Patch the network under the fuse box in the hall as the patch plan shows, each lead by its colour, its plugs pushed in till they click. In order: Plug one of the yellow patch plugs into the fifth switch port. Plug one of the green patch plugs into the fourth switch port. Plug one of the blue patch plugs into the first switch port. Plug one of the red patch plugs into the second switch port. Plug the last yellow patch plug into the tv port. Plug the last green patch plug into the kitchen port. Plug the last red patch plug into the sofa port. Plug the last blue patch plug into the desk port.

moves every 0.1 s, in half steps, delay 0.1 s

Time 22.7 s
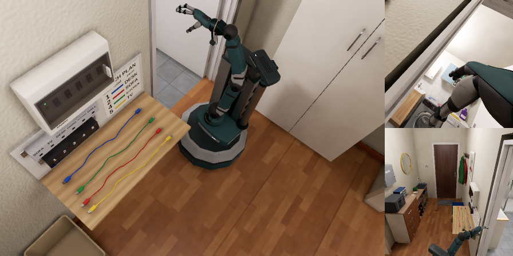C560 R515748542420554525452416526096t515488623i521606624m504606625e600828514

hold
B500500503
B500500511
B500500523
B500500534
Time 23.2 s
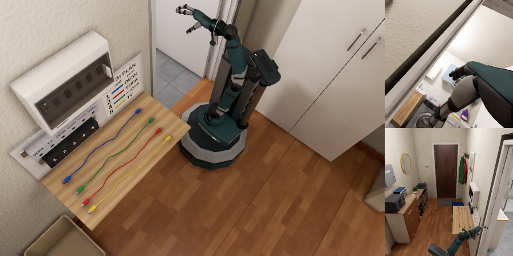C560 R515748540419554523451416525096t515488623i521606624m504606625e600828514

B500500544
B500500553
R500500498 B500500561
B500500567
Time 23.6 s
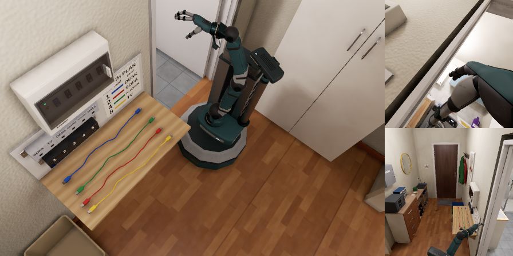C560 R514748530417554513449416519096t515488623i521606624m504606625e602828515

B500500573
R500500500500500500500 B500500576
B500500577
B500500577
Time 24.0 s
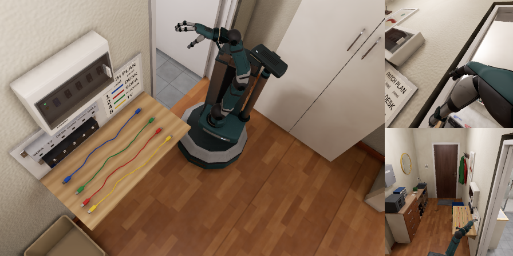C560 R517748510416554492446416506096t515488623i521606624m504606625e606828517

B500500575
B500500572
B500500567
B500500560
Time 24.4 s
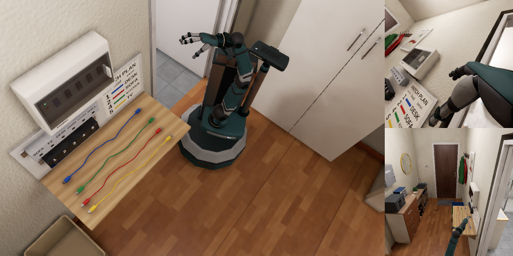C560 R524748493420554473446416493096t515488623i521606624m504606625e609828520

B500500552
B500500543
B500500533
B500500523
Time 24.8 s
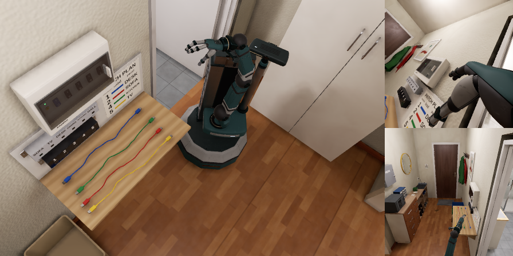C560 R530748483425554461447416485096t515488623i521606624m504606625e610828522

B500500512
R498500500 B502500503
B507500500
R500500500 B514500500
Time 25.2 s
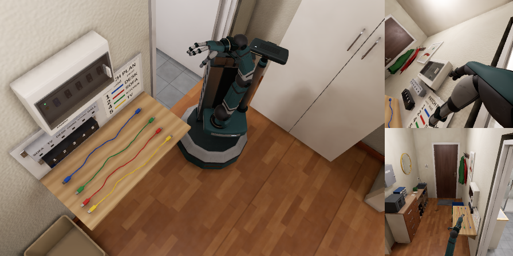C560 R532748480426554459448416483096t515488623i521606624m504606625e610828523

B521500501
B528500501
B535500502
B541500502
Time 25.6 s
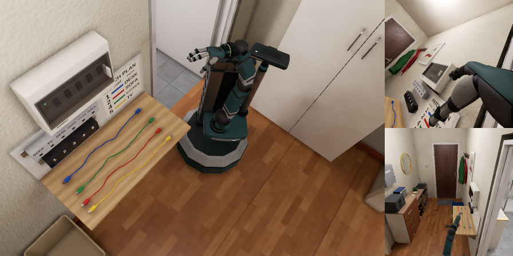C560 R532748472426554459448416483096t515488623i521606624m504606625e611828514

B547500503
B552500504
B556500504
B560500504
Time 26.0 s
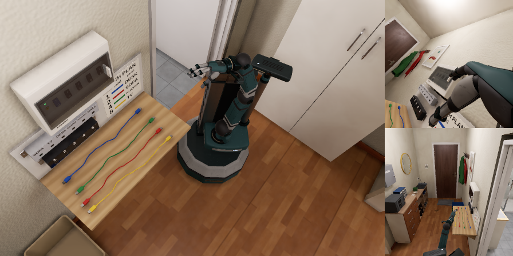C560 R533748448427554458448416483096t515488623i521606624m504606625e611828494

B564500504
B567500505
B569500505
B570500505
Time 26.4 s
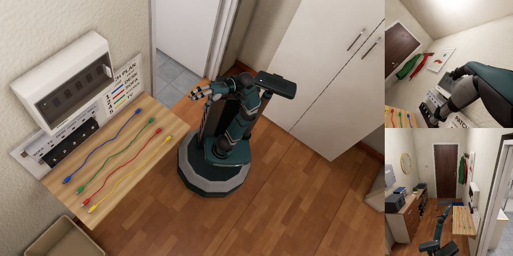C560 R535748418427554457448416482096t515488623i521606624m504606625e613828466

B571501505
B571501505
B570500503
B569500502
